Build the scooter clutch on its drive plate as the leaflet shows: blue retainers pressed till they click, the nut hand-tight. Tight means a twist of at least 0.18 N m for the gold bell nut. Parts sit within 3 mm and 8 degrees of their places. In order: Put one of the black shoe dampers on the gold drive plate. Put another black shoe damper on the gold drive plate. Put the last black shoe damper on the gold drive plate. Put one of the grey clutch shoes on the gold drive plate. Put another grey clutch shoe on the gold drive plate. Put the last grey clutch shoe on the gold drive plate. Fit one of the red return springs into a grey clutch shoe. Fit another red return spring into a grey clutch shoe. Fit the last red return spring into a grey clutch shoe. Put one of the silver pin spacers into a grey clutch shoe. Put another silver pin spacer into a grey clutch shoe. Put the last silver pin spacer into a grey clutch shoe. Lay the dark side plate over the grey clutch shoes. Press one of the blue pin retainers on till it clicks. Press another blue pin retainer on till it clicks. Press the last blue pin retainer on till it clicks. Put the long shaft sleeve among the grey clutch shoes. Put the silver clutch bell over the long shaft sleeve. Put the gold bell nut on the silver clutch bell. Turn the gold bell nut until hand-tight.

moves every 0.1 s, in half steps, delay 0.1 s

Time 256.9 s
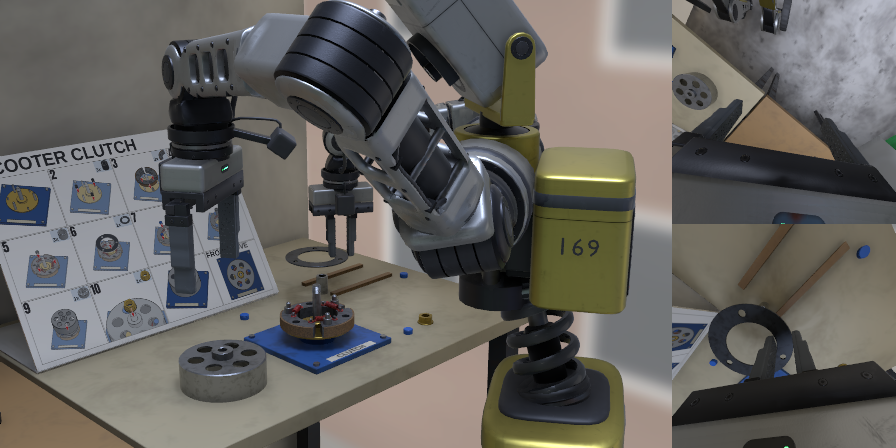C516 R501634658500600500596500527023e573569658 L464584490500600500472500404110e500522428

R490484461498464500500
R490484459500464500500
R490484459500464500500
R490484459500464500500
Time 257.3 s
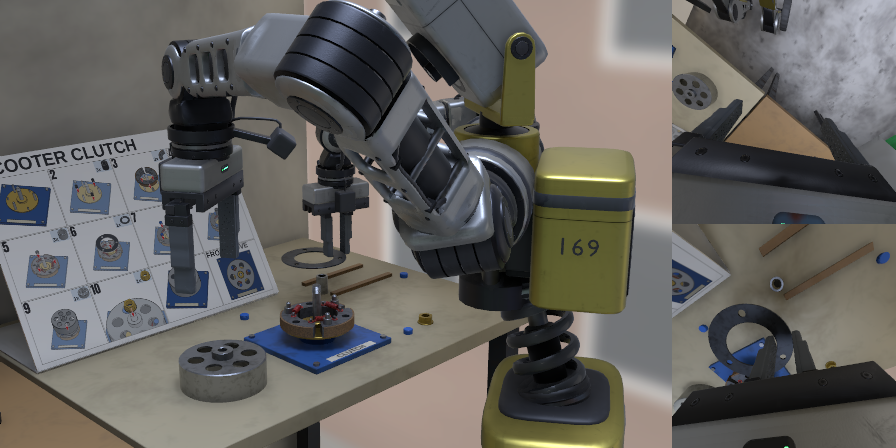C516 R499630649500600500585500552023e570568659 L464584490500600500472500404110e500522428

R490484459498464500500
R492484461498464500500
R492484461500464500500e482488501 Le500500500
R490484459500464500500
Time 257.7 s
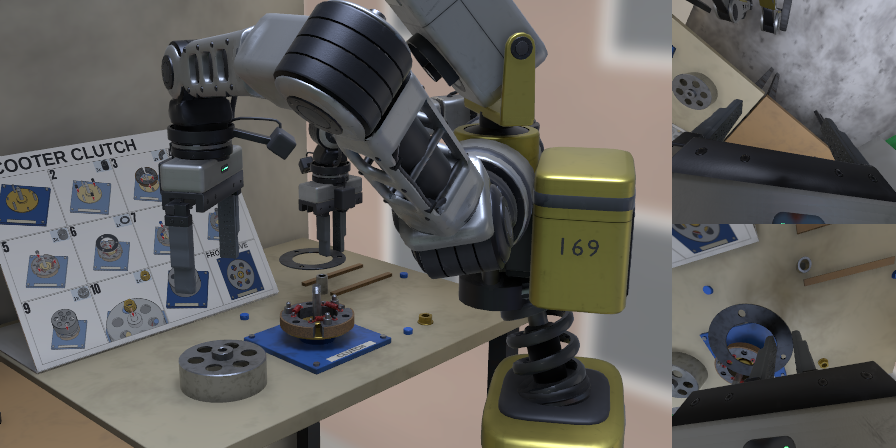C516 R497627640500600500567500574023e566567659 L464584490500600500472500404110e500522428

R490484459498464500500
R490486459498464500500
R490486461500464502500
R490484461500464500500
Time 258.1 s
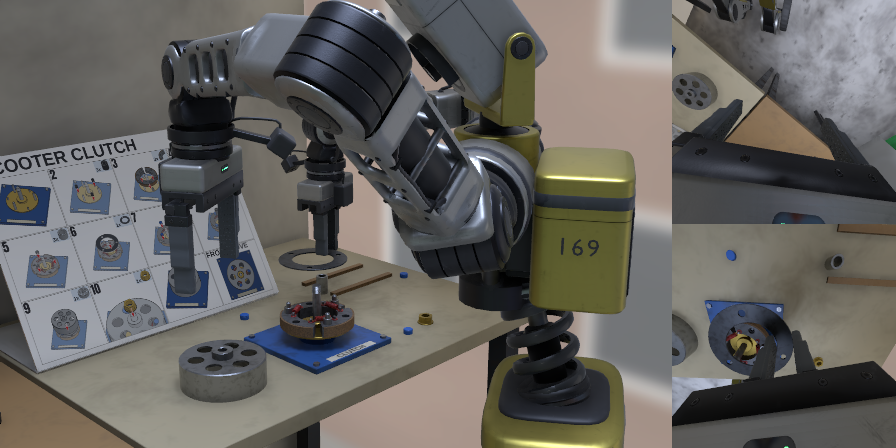C516 R495624631500600500544500590023e561565659 L464584490500600500472500404110e500522428

R490484459500464500500
R490494459500464500500
R492508461498466500500
R493540469498472500500
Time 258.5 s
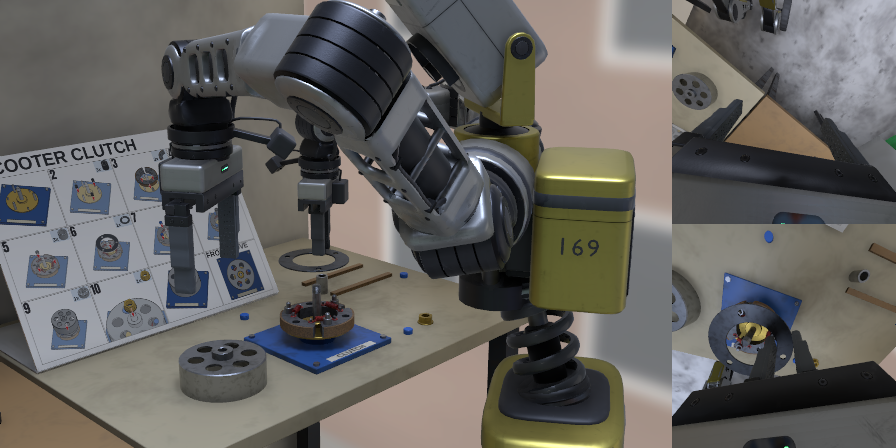C516 R492622622500600500518500598023e554564659 L464584490500600500472500404110e500522428

R495566479500480500500
R498564488500488500500e481512497
R499544496e494502499
R500520500e496502499
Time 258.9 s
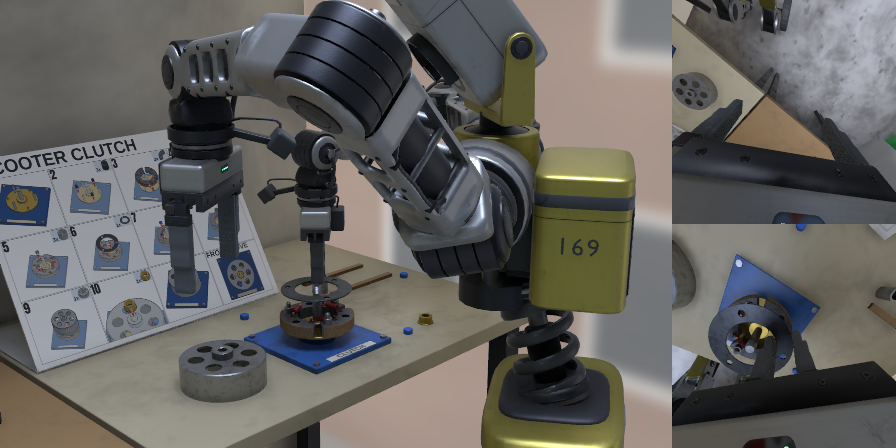C516 R492634618501600500504500600023e550567658 L464584490500600500472500404110e500522428

R500504500
hold
R500500500
hold
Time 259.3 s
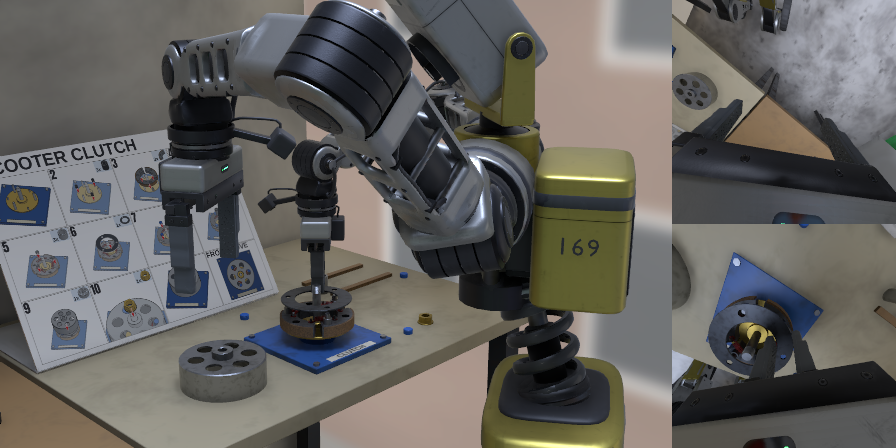C516 R492636618500600500505500600023e550567658 L464584490500600500472500404110e500522428

hold
R500504500
R500508498
R502508498
R502506500
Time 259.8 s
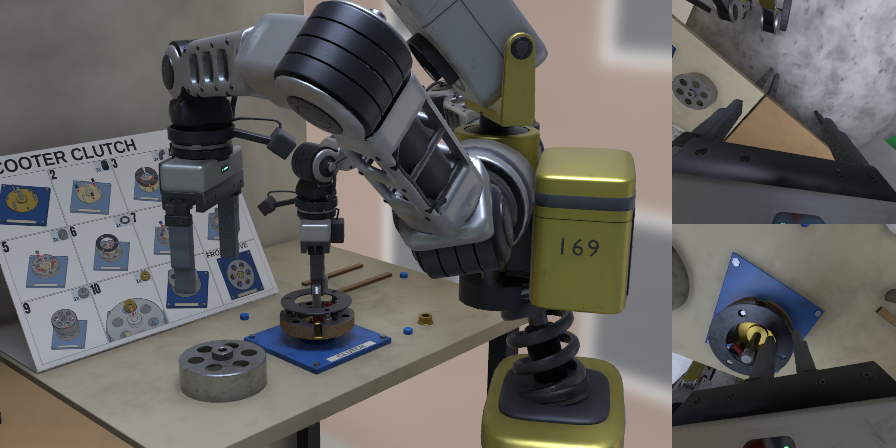C516 R491637618500600500505500600023e550567658 L464584490500600500472500404110e500522428

R500508500498498500500
R500508500
R500508500500500500500
R500508500
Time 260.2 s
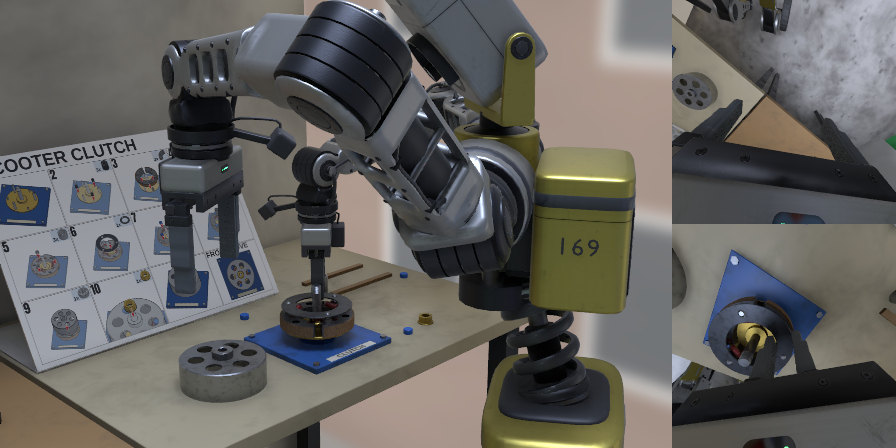C516 R492639618500600500504500600023e550568658 L464584490500600500472500404110e500522428

hold
hold
R500500500500500500510
R500500500500500500505
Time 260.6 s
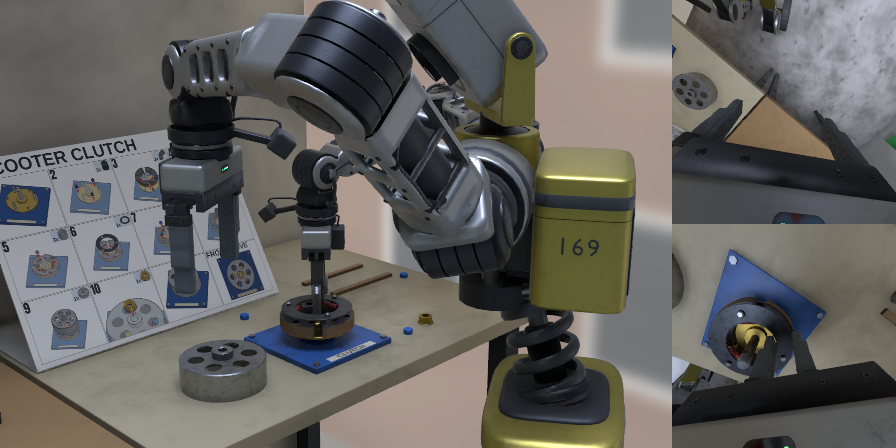C516 R492640618500600500504500600033e549568658 L464584490500600500472500404110e500522428

hold
hold
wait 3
R505478505
R511458519
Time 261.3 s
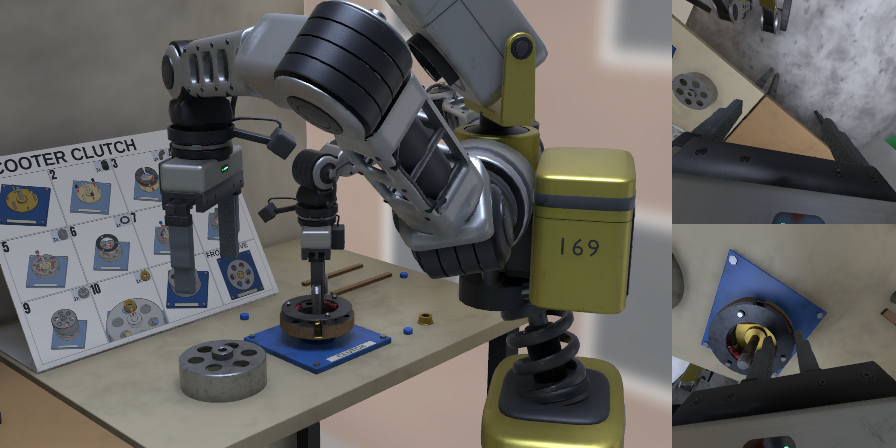C516 R492640618500600500504500600028e549568658 L464584490500600500472500404110e500522428

R527458546
R543472572
R553488585
R556500589
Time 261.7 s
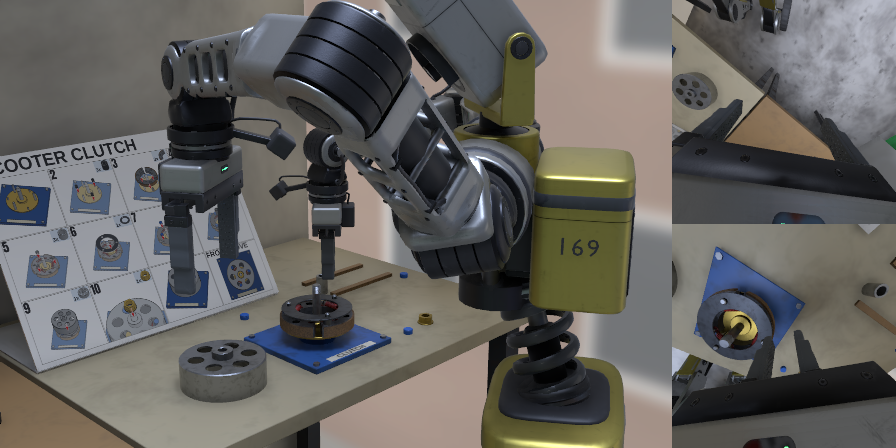C516 R499631630500600499504501600028e567568659 L464584490500600500472500404110e500522428

R554508589
R554512589
R554514589502498500500
R554514589
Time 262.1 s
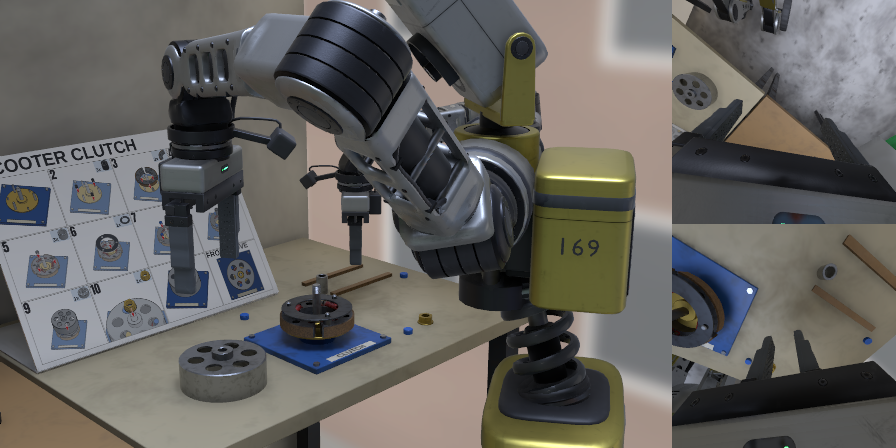C516 R511633650500600499504501600028e584570655 L464584490500600500472500404110e500522428

R554514587e548510481
R554514587e540512482
R554518589e532510485
R552522587
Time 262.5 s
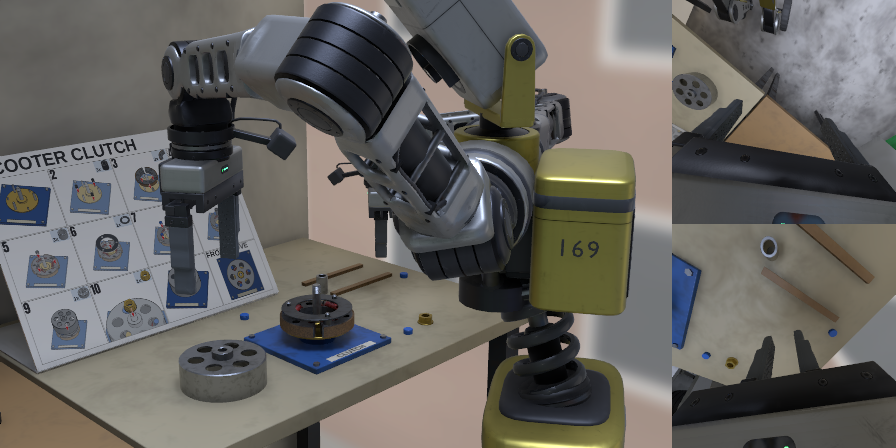C516 R523636669500600500503500600028e594572652 L464584490500600500472500404110e500522428

R549530580
R543536568
R527538542
R511534519
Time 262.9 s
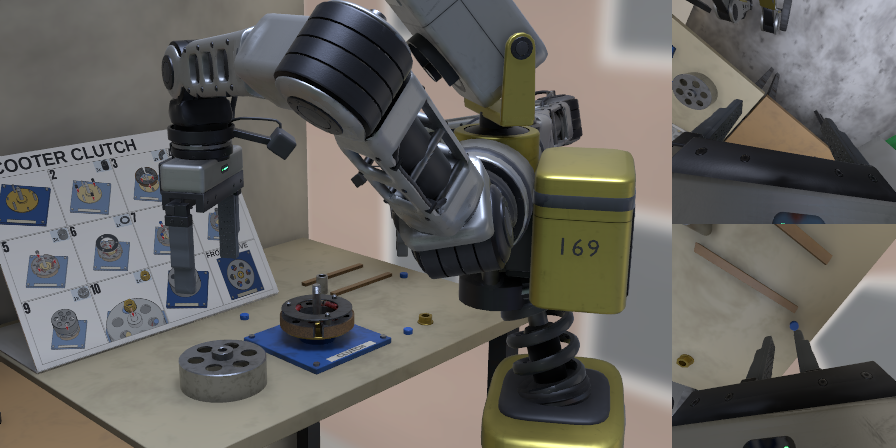C516 R534643685500600500503500600028e595571651 L464584490500600500472500404110e500522428

R501520504
hold
hold
R500500500
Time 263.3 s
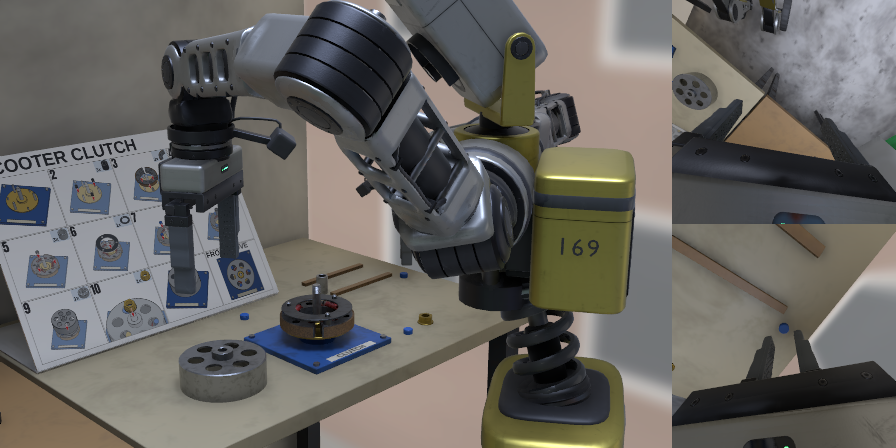C516 R534647687500600500503500600028e594571652 L464584490500600500472500404110e500522428

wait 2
R496518501500498500500
R494534501
R494534503
R498526500
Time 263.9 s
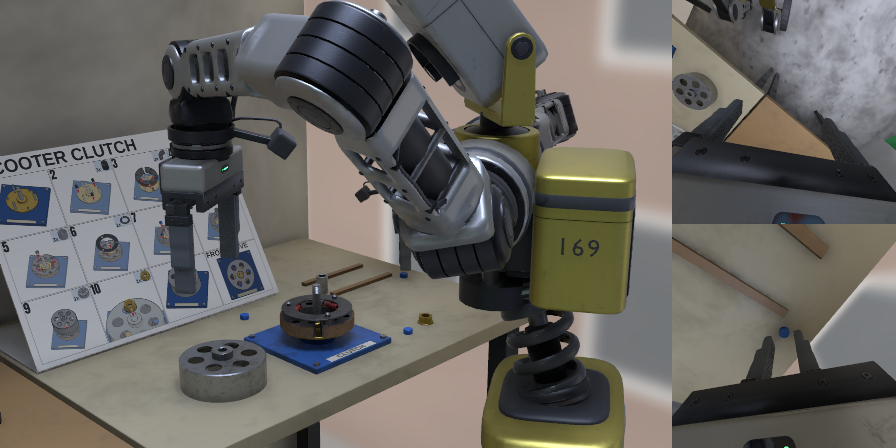C516 R533652687500600500502500600028e591571653 L464584490500600500472500404110e500522428

R500514500
R500504500
hold
R500500500500498500472
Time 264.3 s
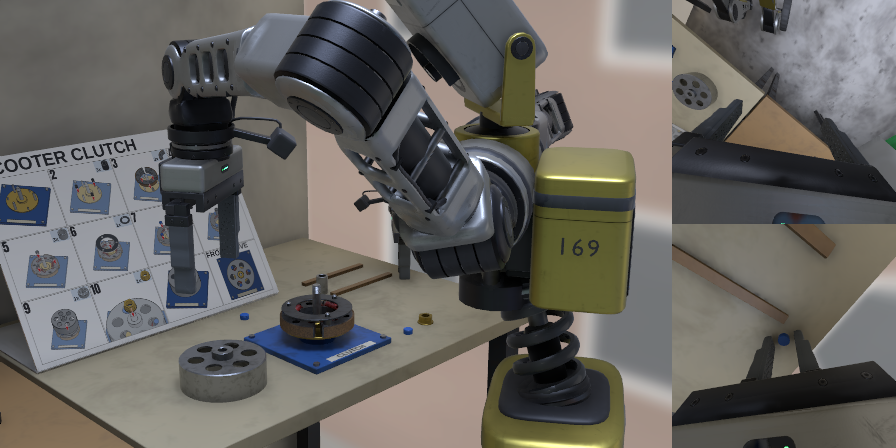C516 R533654687500600500502500600028e590571653 L464584490500600500472500404110e500522428

hold
hold
hold
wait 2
R497480492
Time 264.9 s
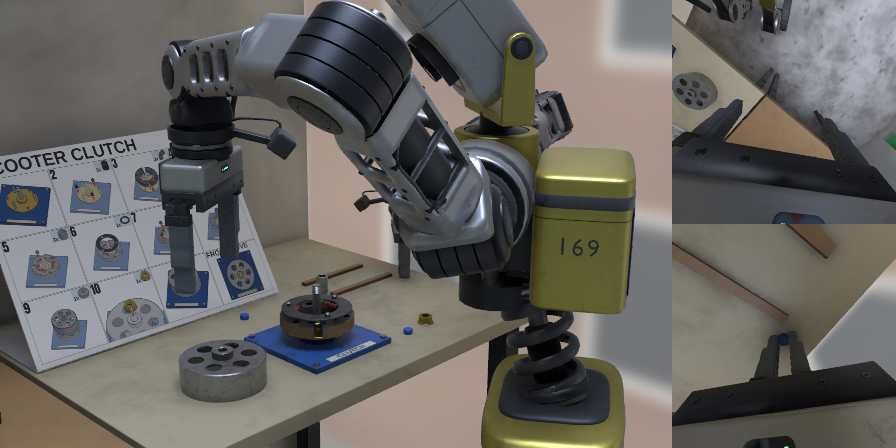C516 R533654687500600500501500600015e590571653 L464584490500600500472500404110e500522428

R491458481500502500500
R479452455e515508492
R467454430498504498500
R459460417
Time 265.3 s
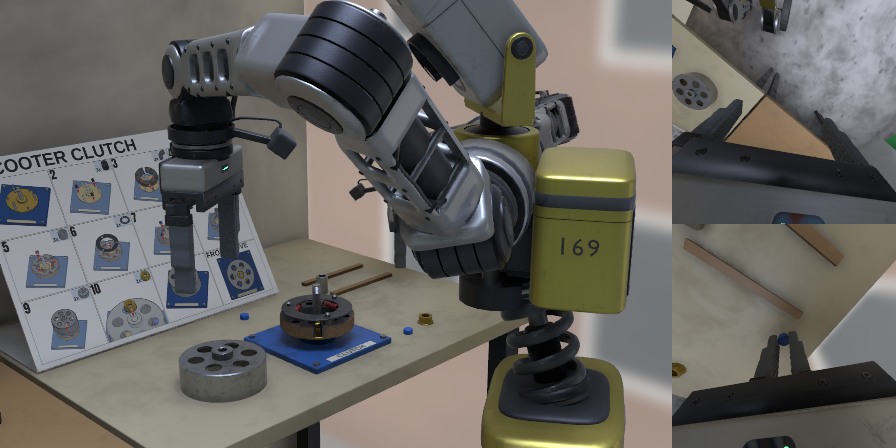C516 R528645677500600500503500600015e593572652 L464584490500600500472500404110e500522428

R458468411500504500500
R456472410500506500500
R456474410498506500500
R456476410498504500500
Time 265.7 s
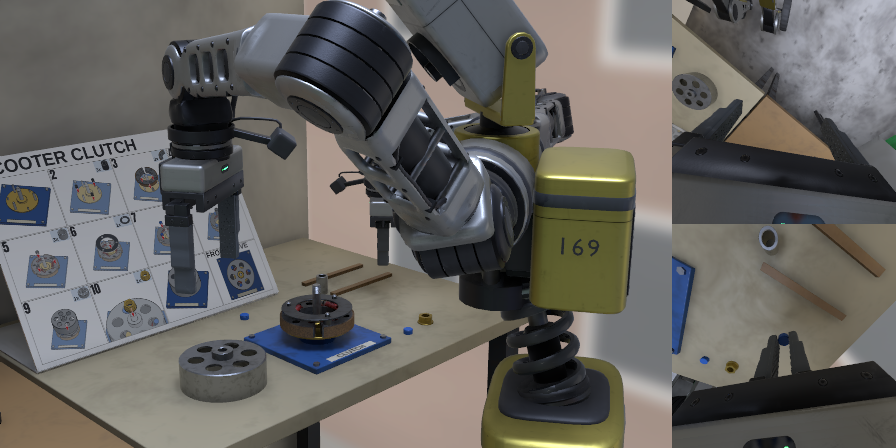C516 R520639660500600501506499600015e591571653 L464584490500600500472500404110e500522428

R458476409498504500500
R456476410498504500500
R456476408500504498500
R456478408500504500500
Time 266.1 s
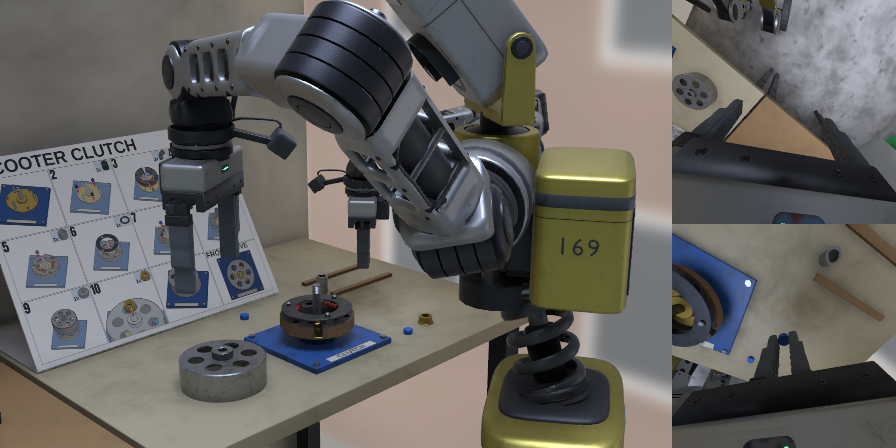C516 R509632638501600500510500600015e578569657 L464584490500600500472500404110e500522428

R456484410498506500500
R458494413e410484508 Le500500502
R462506421500504500500
R474518449
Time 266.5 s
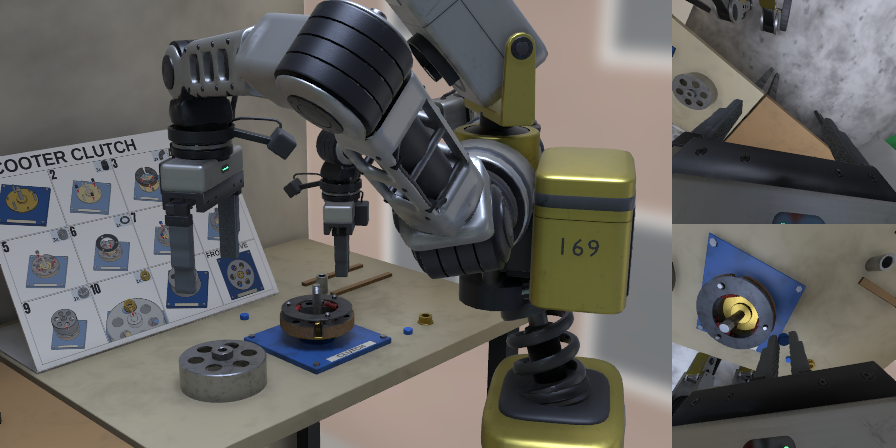C516 R500631619501600500513500599015e558566659 L464584490500600500472500404110e500522428

R491526479
R499518496
hold
hold
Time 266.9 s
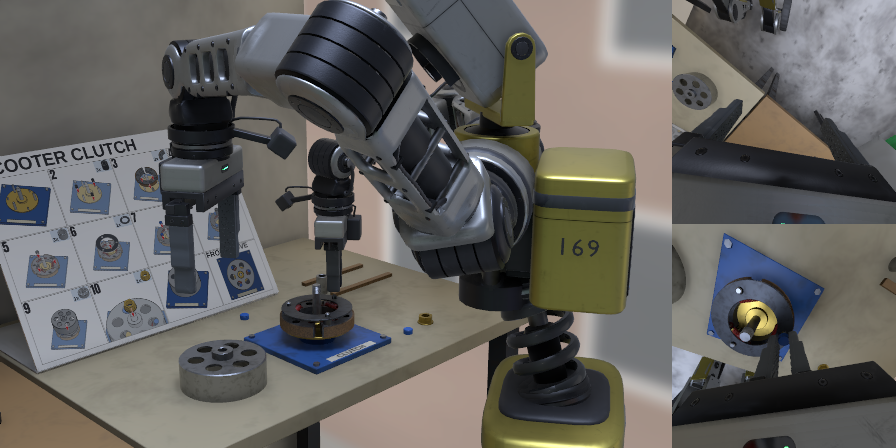C516 R499635616500600500514500599015e555567659 L464584490500600500472500404110e500522428

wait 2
R498504502
R498510502
R500512502
R500510500
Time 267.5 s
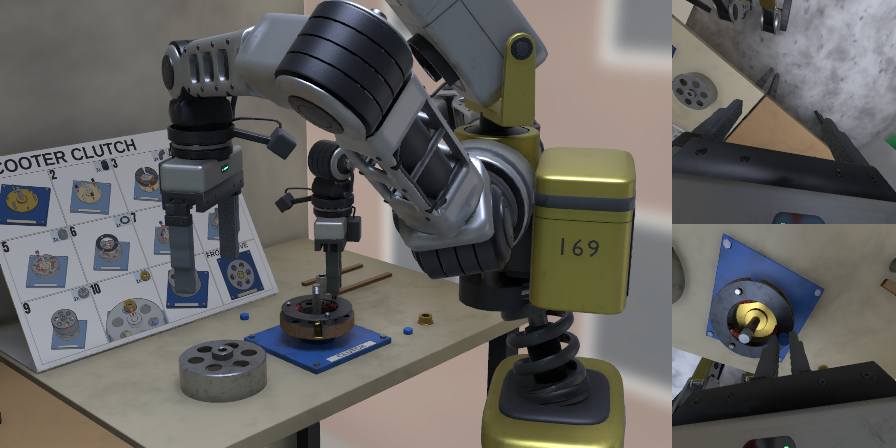C516 R498636616501600500514500599015e554567659 L464584490500600500472500404110e500522428

R500508500
R500508500
R500510500
R500512500
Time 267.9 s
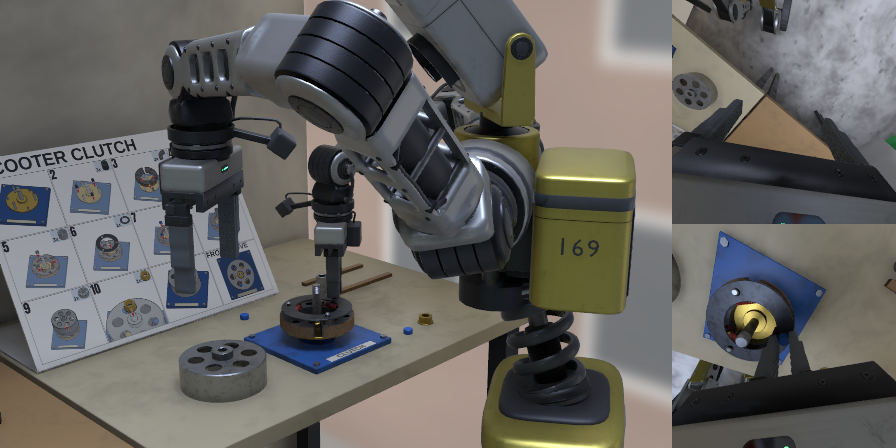C516 R498638616500600500514500599015e554568659 L464584490500600500472500404110e500522428

R500514500
R500518500
R500518500
R500514500
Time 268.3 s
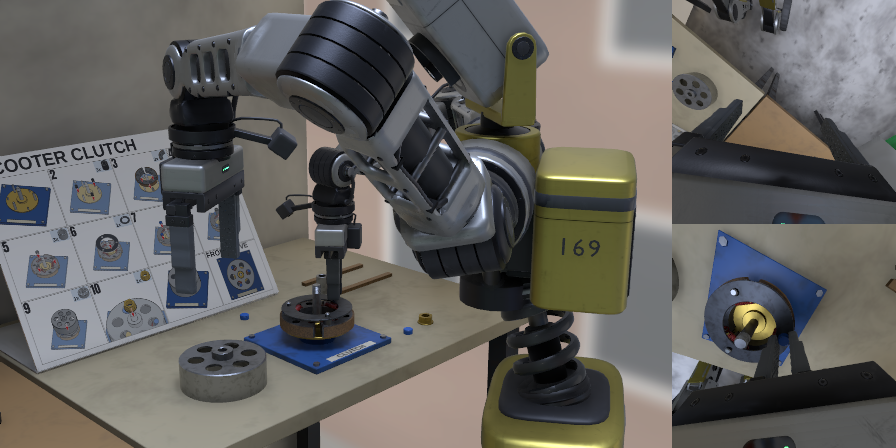C516 R498638616500600500514500599015e554568659 L464584490500600500472500404110e500522428

R500504500
R500494500
R500492500
hold
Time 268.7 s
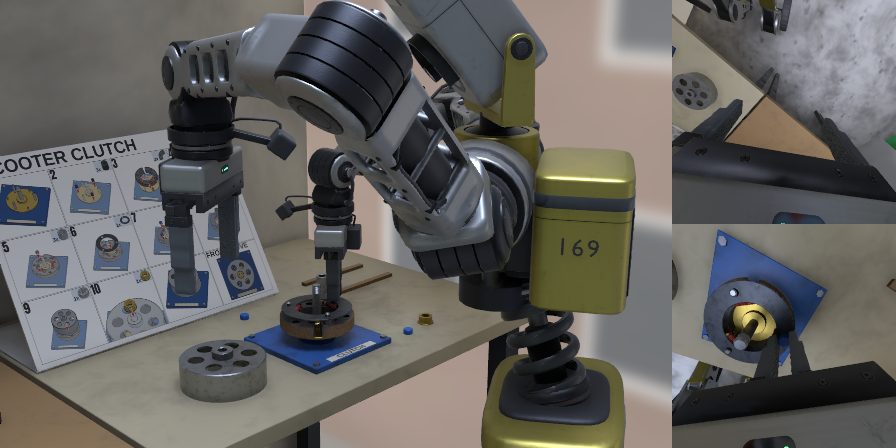C516 R498639616501600500514500599015e554568659 L464584490500600500472500404110e500522428

hold
hold
R500492500500500500510
R500492500500500500505
hold
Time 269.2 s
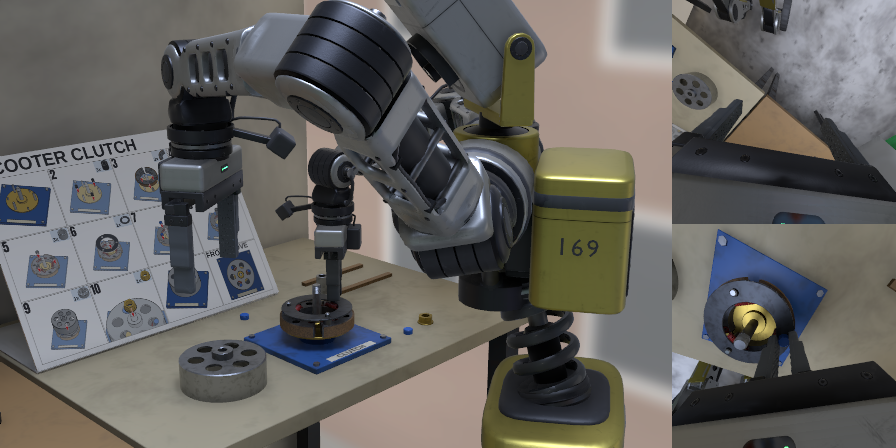C516 R498639616501600500514500599017e554568659 L464584490500600500472500404110e500522428

hold
hold
hold
R492482503
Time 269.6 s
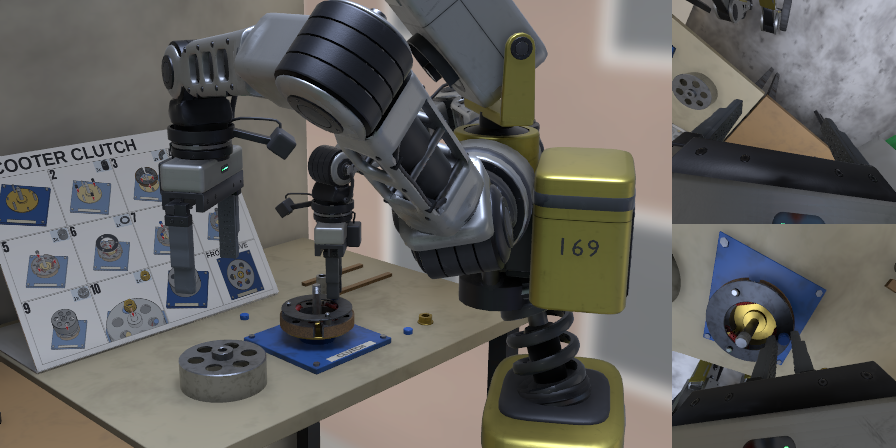C516 R498638616500600500514500599020e554568659 L464584490500600500472500404110e500522428

R479466509500498500503
R451474524500496500500
R427492536500494500505
R411506542500492500500e442490489
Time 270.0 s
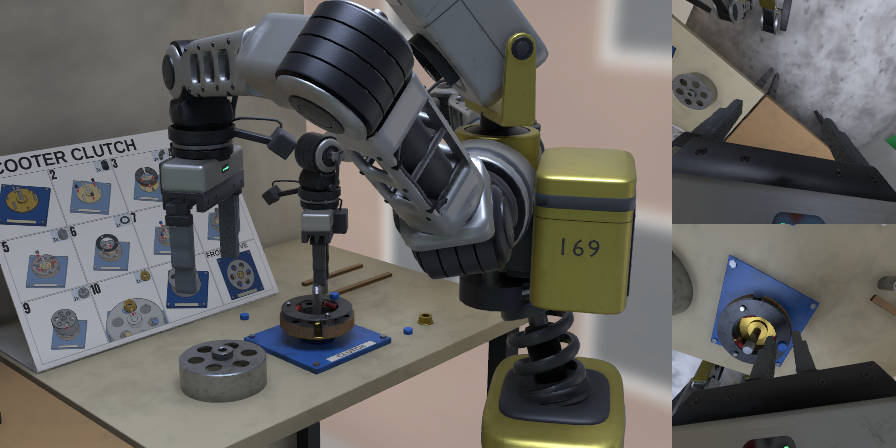C516 R491633620500600500512500599026e552567659 L464584490500600500472500404110e500522428

R409516542500492500500
R411522542500494502500
R415530541500494502504
R421538538502492502500
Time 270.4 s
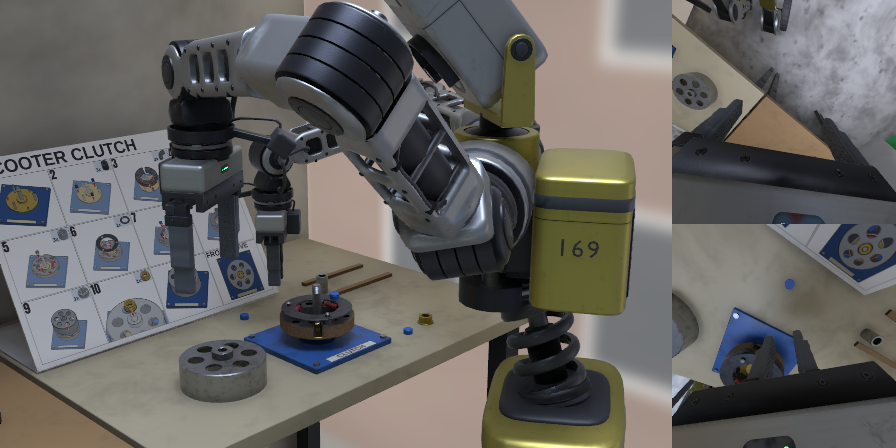C516 R469637630501600499506501600030e535567654 L464584490500600500472500404110e500522428

R432544531
R460544518
R485536508500498502500
R498520502
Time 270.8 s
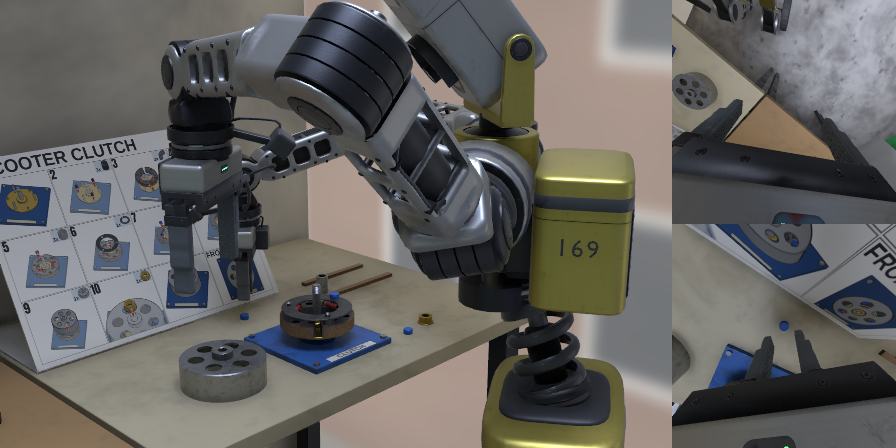C516 R459646635500600500503500600030e527571651 L464584490500600500472500404110e500522428

R500506500
hold
hold
hold
R498520500
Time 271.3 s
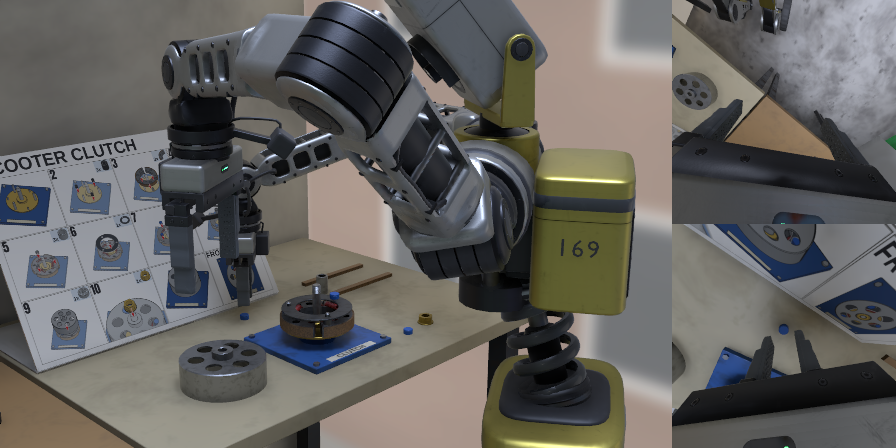C516 R459647635500600500502500600030e527571651 L464584490500600500472500404110e500522428

R498538498500500498500
R498538498
R498526500
R500514500
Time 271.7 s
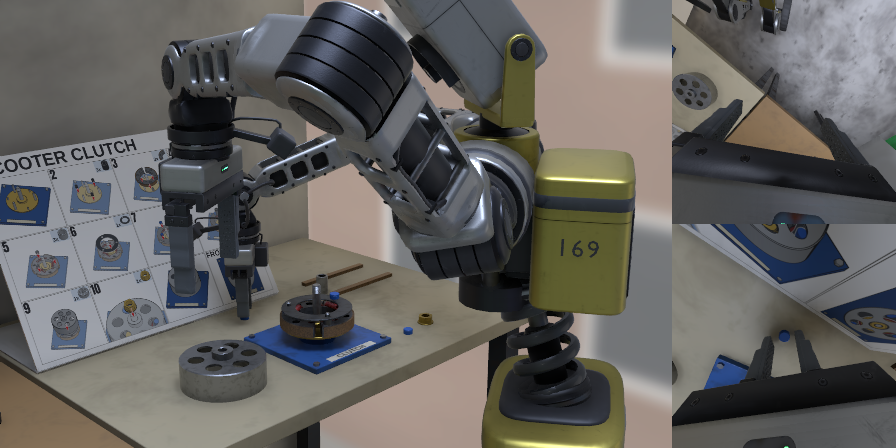C516 R459653635501600500502500600030e525575650 L464584490500600500472500404110e500522428

hold
hold
R500500500500500500470
hold
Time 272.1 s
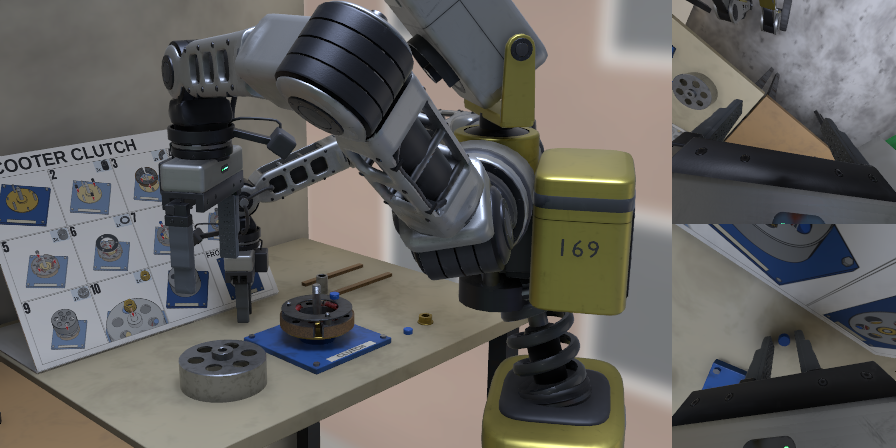C516 R459655635501600500502500600022e525575649 L464584490500600500472500404110e500522428

hold
hold
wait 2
R504480497
R507460493
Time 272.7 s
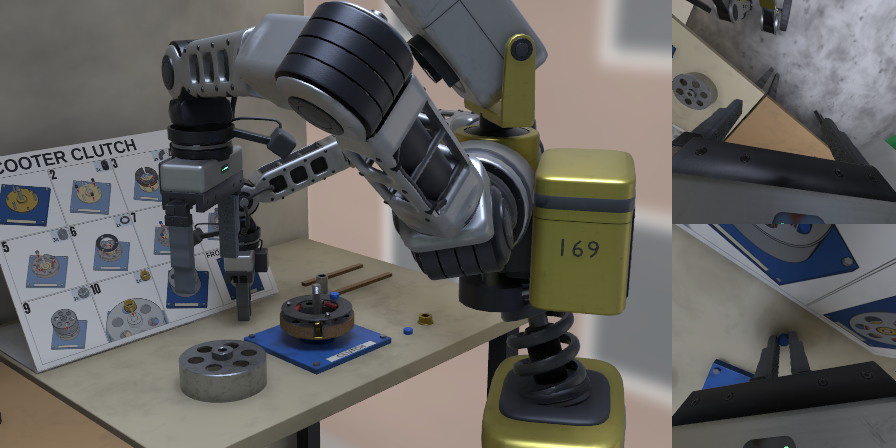C516 R459654635501600500502500600015e525575649 L464584490500600500472500404110e500522428

R519446477500504500500
R532440459500506500500e524468514
R540442447500506500500e524464511
R548448442500508498500e524472511
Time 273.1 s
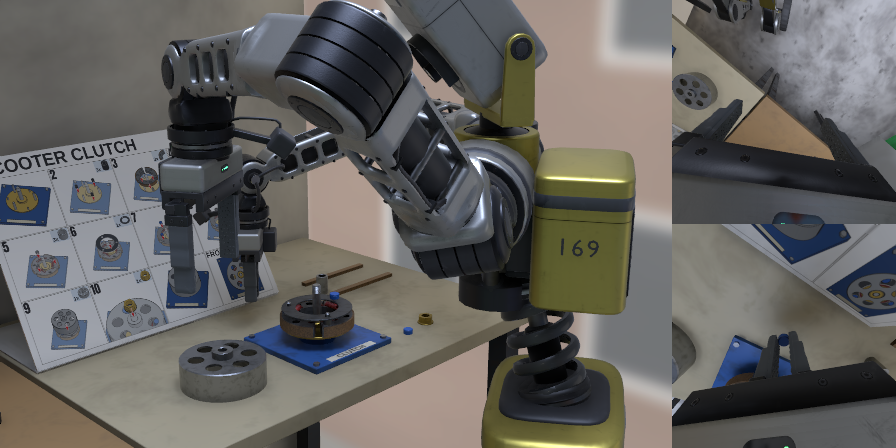C516 R465640627500600500506500600015e530567652 L464584490500600500472500404110e500522428

R551454438500510498500
R551458436500508498500
R549474440498508498500
R542492447498508498500
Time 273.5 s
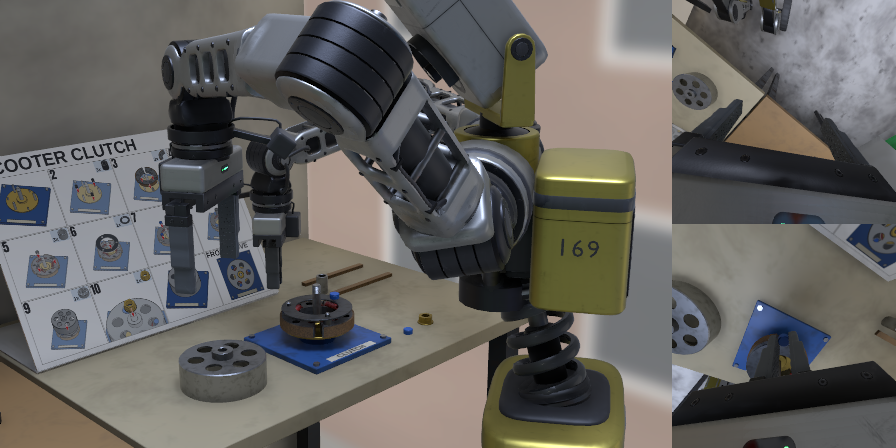C516 R475632614500600500511500599015e533565654 L464584490500600500472500404110e500522428

R525512466
R508522487
R502518498500500500500
hold
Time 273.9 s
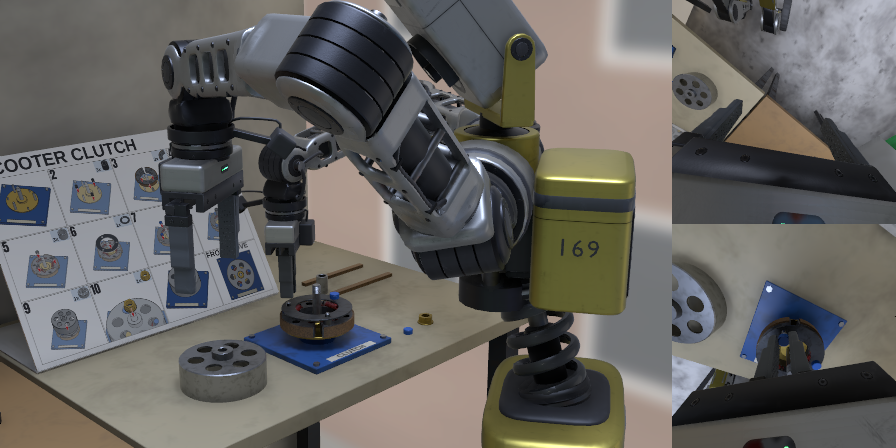C516 R480635608501600500514500599015e533565654 L464584490500600500472500404110e500522428

hold
hold
hold
R500504500
R500508500
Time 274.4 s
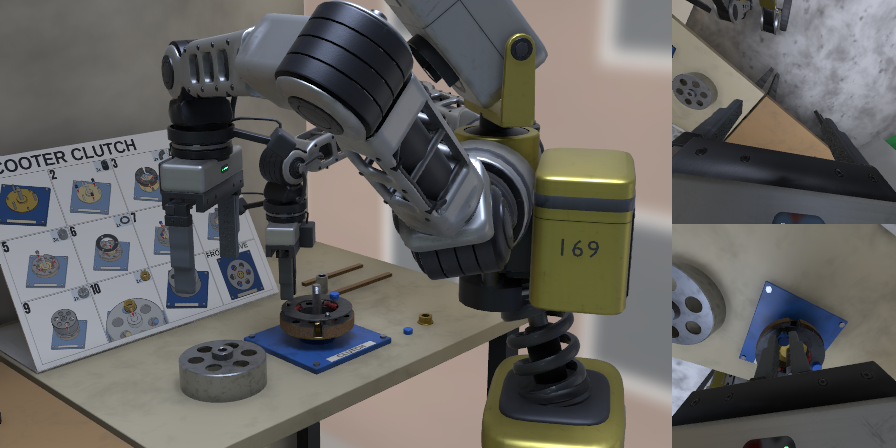C516 R480635608501600500514500599015e533566654 L464584490500600500472500404110e500522428

R500510500
R500510500
R500508500
R500508500
